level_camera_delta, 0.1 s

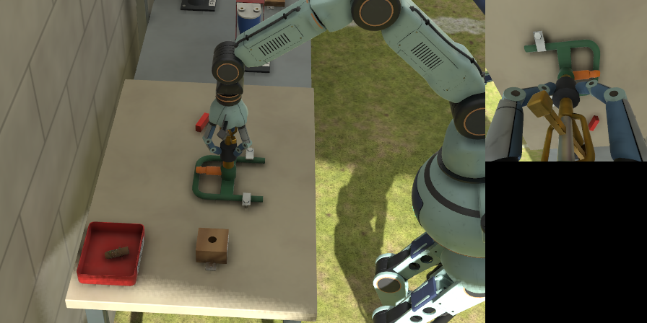R -16 1303 1455, 0 100 0, -78 0 62, 35, tips 0 -26 144, 22 12 144, -22 13 145. Base. Camera 2265, 1 68 73, 100 -1 0

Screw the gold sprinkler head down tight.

R500499500500554500486t500518492i475486486m525486485 B500500500
